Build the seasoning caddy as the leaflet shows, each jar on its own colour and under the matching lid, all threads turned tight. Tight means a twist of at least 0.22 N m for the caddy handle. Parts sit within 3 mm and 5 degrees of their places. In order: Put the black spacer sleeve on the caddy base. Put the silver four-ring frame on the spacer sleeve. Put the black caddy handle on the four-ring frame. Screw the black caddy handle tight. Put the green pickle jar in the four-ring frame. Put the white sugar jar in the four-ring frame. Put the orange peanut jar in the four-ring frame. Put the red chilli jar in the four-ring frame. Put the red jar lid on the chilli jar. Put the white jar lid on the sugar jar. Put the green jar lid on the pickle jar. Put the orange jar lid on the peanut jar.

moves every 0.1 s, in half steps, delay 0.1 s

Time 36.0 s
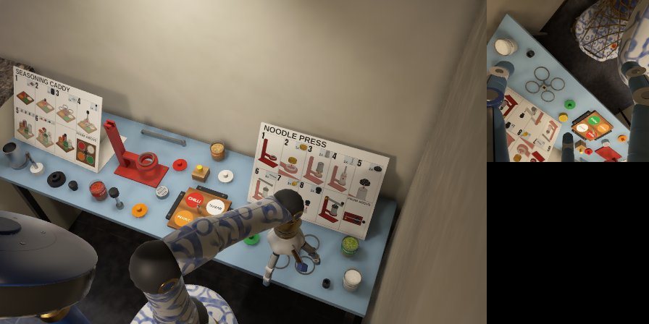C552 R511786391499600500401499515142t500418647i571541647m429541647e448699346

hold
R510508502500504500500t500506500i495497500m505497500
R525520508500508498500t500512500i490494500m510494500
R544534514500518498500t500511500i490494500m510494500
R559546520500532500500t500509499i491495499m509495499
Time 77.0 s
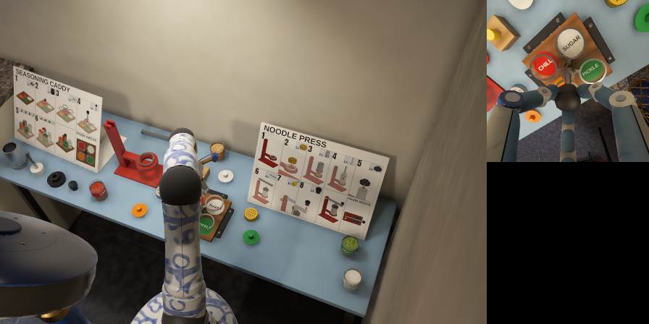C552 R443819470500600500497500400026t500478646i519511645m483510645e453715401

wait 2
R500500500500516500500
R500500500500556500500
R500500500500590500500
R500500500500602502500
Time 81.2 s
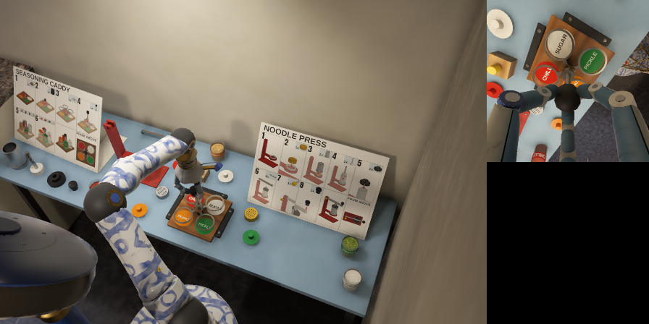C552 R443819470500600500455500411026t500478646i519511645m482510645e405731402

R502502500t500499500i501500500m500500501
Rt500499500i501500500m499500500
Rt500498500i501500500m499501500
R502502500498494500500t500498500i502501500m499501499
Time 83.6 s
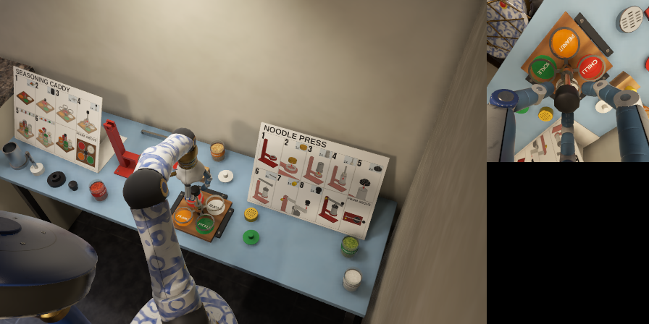C552 R444819470500600500500500600041t500471646i525515647m475514647e435716401

R500500500500398500500
R500500500500398500500e518498500
R502500500500398500500
R500500500500398500500
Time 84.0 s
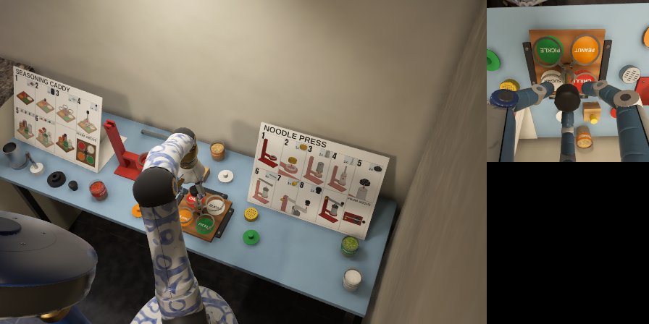C552 R444819471500600500429500570041t500471646i525515647m475514647e440715401

R500500500500398500500
R500500498500398498500
R500500500500396498500
R500498500500398500500
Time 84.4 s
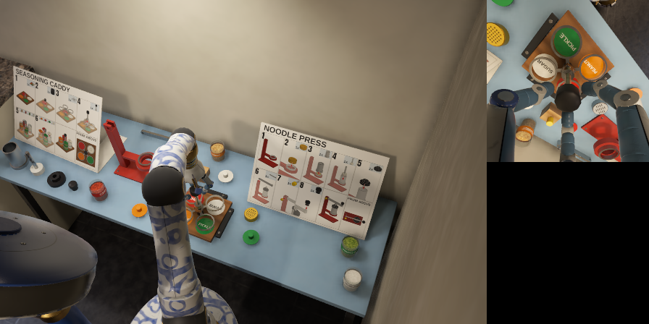C552 R444819470500600500400500498041t500471646i525515647m475514647e446715401

R500498500500398500500
R500500500500398500500e514500501
R500500500500398500500
R500500500500398498500
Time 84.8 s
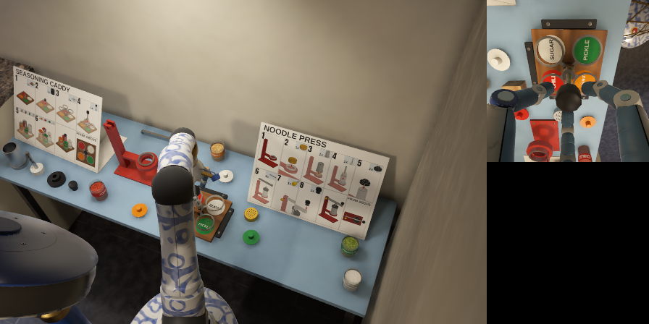C552 R444819471500600500432500427041t500471646i525515647m475514647e450715401

R502500499500398498500
R500500498500406500500
R500500500500442500500
hold
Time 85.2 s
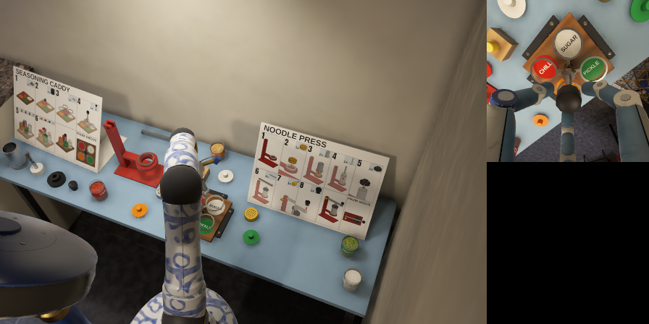C552 R444819470500600500497500400041t500471646i525515647m475514647e454715402

hold
hold
R502498499t500502501i497498500m503498500e511500498
R503498497t500507501i495497500m505497500e515500497
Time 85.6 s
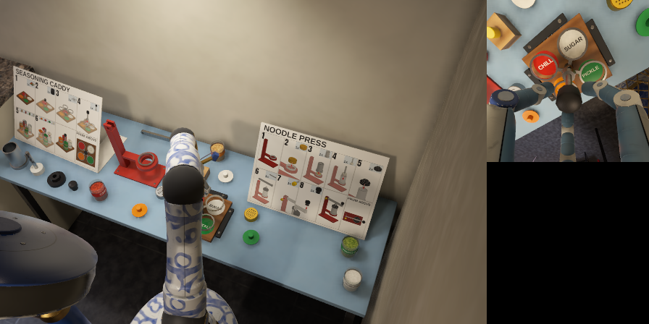C552 R444819471500600500500500400041t500471646i525515647m475514647e455715402

R502500499t500504501m505497500e513502499
Rt500506500i495497500m505497500e508502500
Rt500504498i495497498m506497498
Rt500509496i489493494m512493494
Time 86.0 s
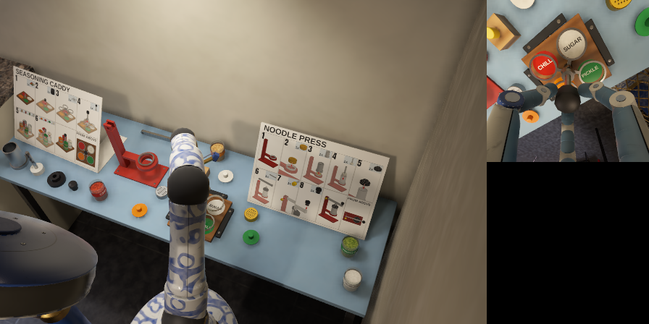C552 R444819470500600500500500400031t500477647i520512647m479512647e457716401

Rt500512494i486491492m516491491
R502500500500508500500t500511495i487492493
R502498500500544500500i487492493
R500498500500582500500t500511495i485492493m516491492
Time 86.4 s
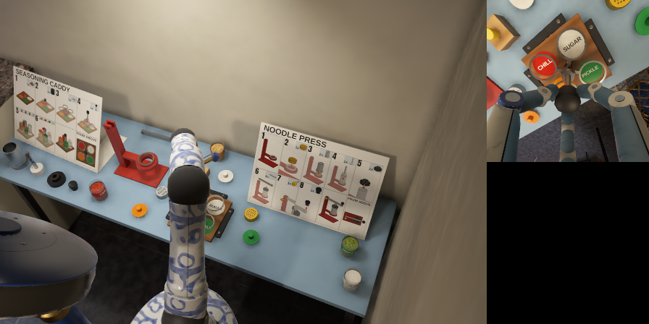C552 R444819470500600500493500400028t500478646i519510646m481511646e456715402

R500498500500598502500t500514494i482491491m518488490
R500498500500602502500t500516493i479490489m521487488
R500498500500602500500t500518492i477488487m523485486
R500498500500602500500
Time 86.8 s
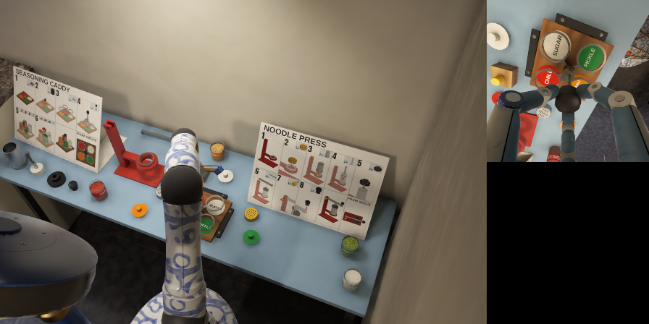C552 R444819470500600500427500432027t500479646i519511646m481512646e452715401

R500498500500602500500t500517492i478488487m522485486
R500498500500602500500t500516492i478489487
R500498500500602500500m521486487
R500498502500602500500
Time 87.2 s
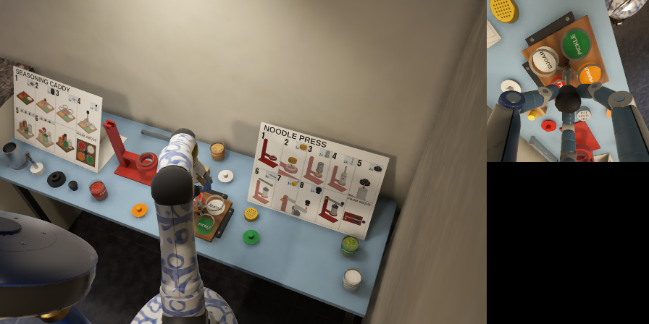C552 R444819470500600500400500504027t500479646i519510646m481512646e447715401

R500498502500602502500
R500498500500602502500
R500498500500602500500e471500499
R500498502500602500500i477490487m521485486
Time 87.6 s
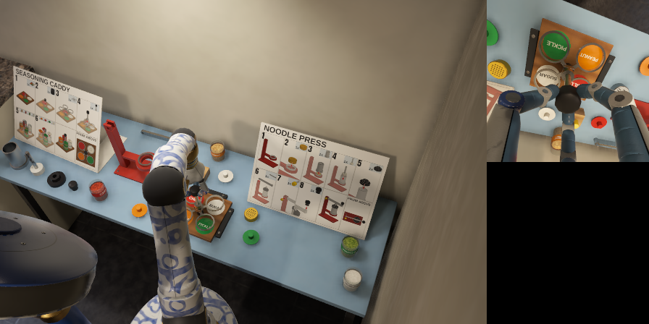C552 R444819470500600500433500574027t500479646i519510646m481512646e441715401

R500498502502602500500
R500498500502602500500
R500498500500602500500t500518492m522485486
R500498502500600500500
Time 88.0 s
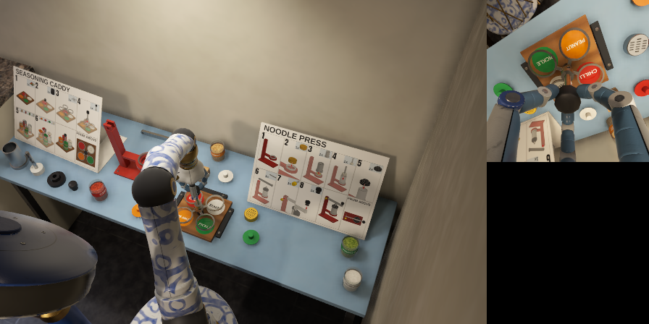C552 R444819470500600500506500600027t500478646i518511646m481511646e436715401

R500498500502600500500t500518491i476489486m523485485
R500498500502602500500
R500498500500602500500e469508499
R500498500500602500500
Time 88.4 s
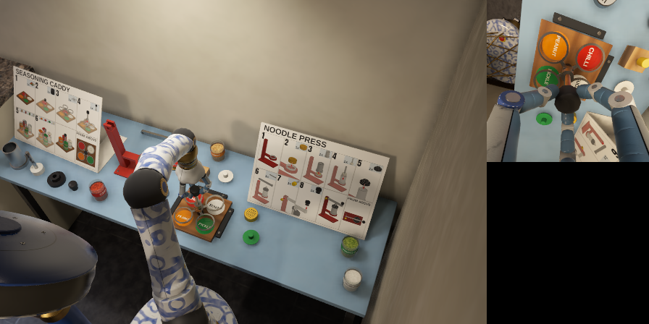C552 R444820471500600500575500567027t500478646i518511646m481511646e431717401

R500498500502602500500
R500498500502602500500
R500498500500602500500
R500498500500602500500
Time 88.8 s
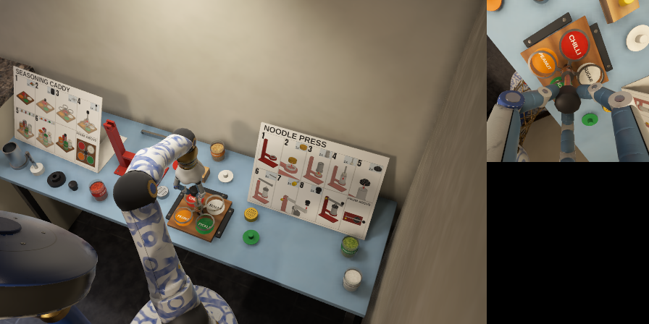C552 R443820471500600500600500494027t500479646i518511646m481511646e425719401

R500498500500602500500
R500498500500602500500e465516502
R500498500500602500500
R498498500500602500500
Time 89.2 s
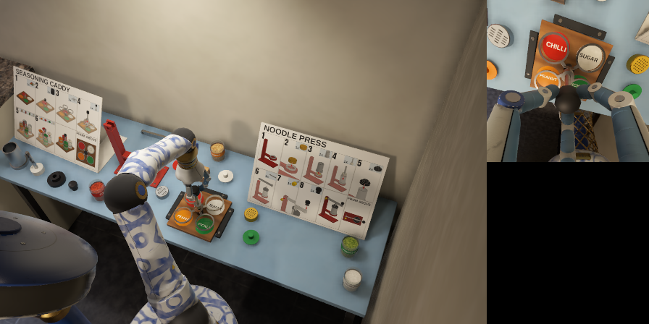C552 R443820471500600500566500425027t500479646i518511646m481511646e418722402

R498498500500602500500e458526503
R500498500500602498500m524485485
R498498500500600498500
R500500500500594500500
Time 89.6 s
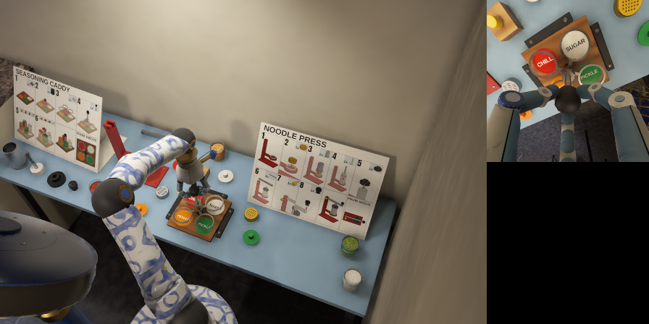C552 R443819471500600500493500400027t500479646i518511646m481511646e410728402

R500498500500558500500
R498498501500518500500
Rt500515493i479490488m521486487
Rt500513495i482492491m518488490
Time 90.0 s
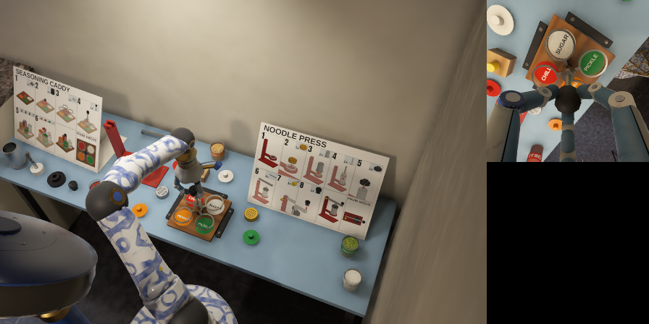C552 R443819471500600500458500409027t500479646i518511646m481511646e408730403

Rt500510496i485493493m515490492
Rt500504499i494498498m505496498e494506499
R500500500500500500500t500500499i500501500m499500500e488510499
Rt500499500i501501500m499501500e487510501
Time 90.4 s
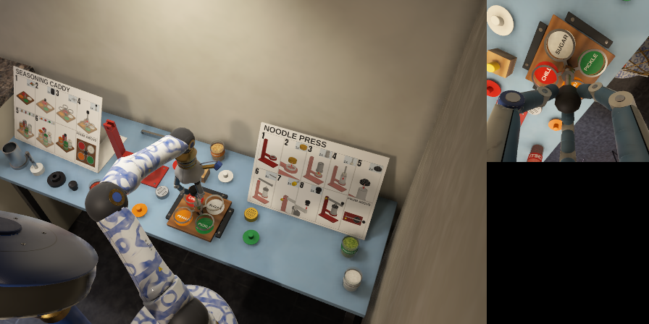C552 R443819471500600500458500409029t500477646i520511646m480512646e406731403

Rt500498500m499501500
Rt500498500i501501500m498501500e494506501
R500500498500492500500t500496500i502502500m497502500
R500500498500456500500t500497499i503502499
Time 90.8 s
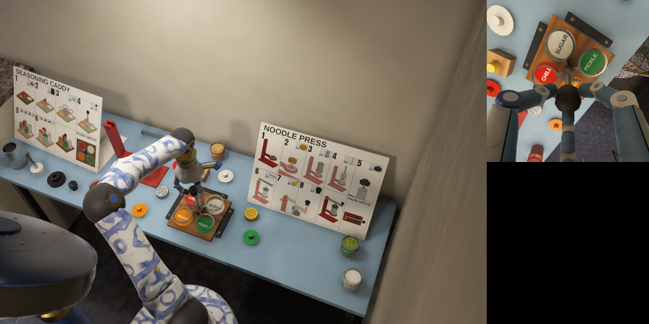C552 R443819471500600500460500408034t500475646i521513646m478513647e405732403

R500498500500418500500t500499500m497501500
R500498500500400500500t500499500i502501500
R500500500500398500500i502501501
R500500500500398500500t500498501
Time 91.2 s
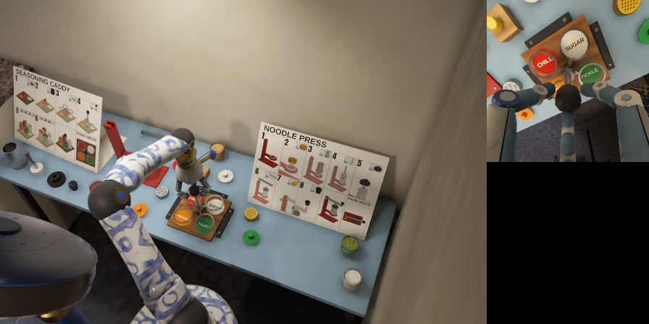C552 R443820471500600500529500404040t500473646i524514646m476514647e411726402

R502498500500398500500
R502498500500398500500
R500498500500398500500
R500500500500398500500
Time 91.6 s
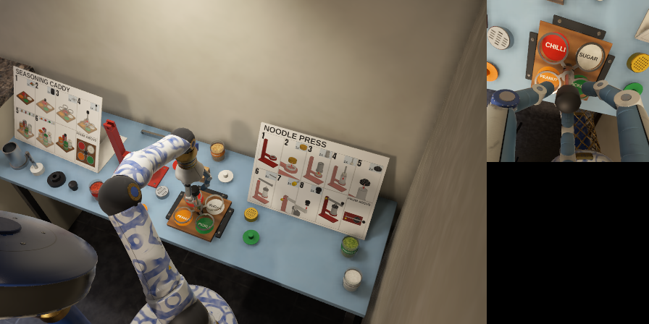C552 R443819471500600500589500454041t500471647i525515647m475514647e419722401

R500500498500398500500
R500498498500400500500
R500498500500398500500
R500500502500398500500
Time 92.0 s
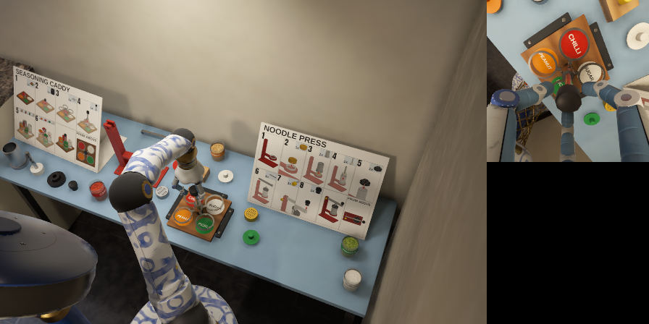C552 R443819471500600500595500531041t500471647i525515647m475514647e426718401

R500500500500400500500
R500498500500398500500
R502500500500398500500
R500500500500400500500e518496500
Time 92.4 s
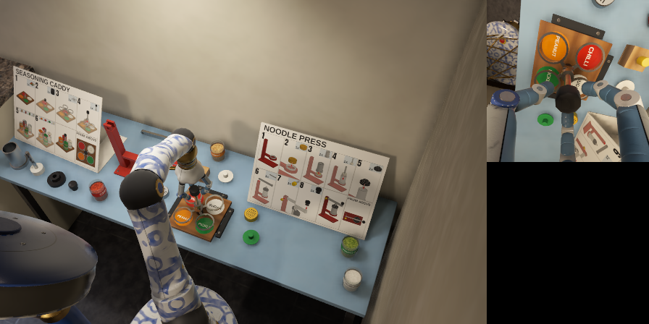C552 R443820471500600500545500589041t500471647i525515647m475514647e433716401

R500500498500400498500
R500500498500398498500
R502500500498398500500
R500498500498398500500
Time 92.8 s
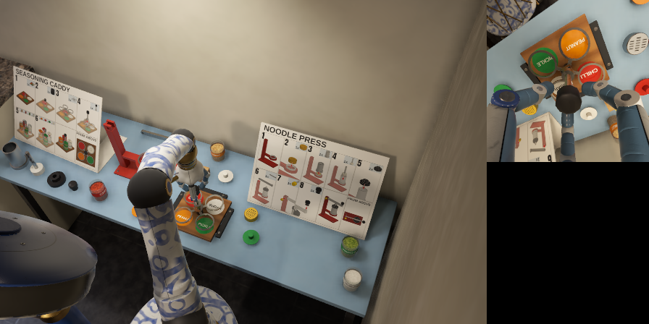C552 R443820470500600500469500595041t500471647i525515647m475514647e437715401

R500498500500398500500
R500500500500398500500
R500500500500398500500
R500500500500400500500
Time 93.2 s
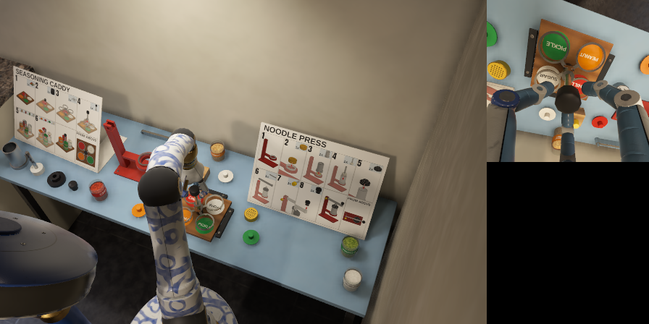C552 R443820471500600500410500544041t500471647i525515647m475514647e443715401

R500500498500400498500
R500500500500398498500e515500499
R500500500500398500500
R500500500500398500500
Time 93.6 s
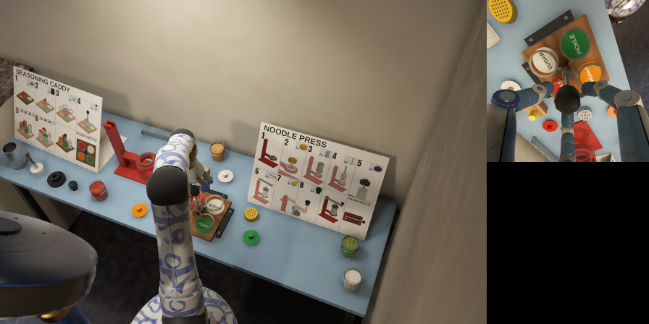C552 R443820470500600500405500468041t500471647i525515647m475514647e447715401

R502500499500398500500
R502500499500400500500
R500500500500398498500
R500498500500398498500
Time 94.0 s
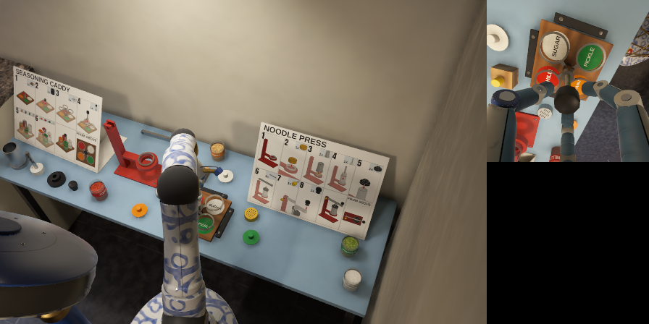C552 R443820470500600500456500410041t500471647i525515647m475514647e453715402

R500498500500406500500
R500500500500442500500
hold
hold
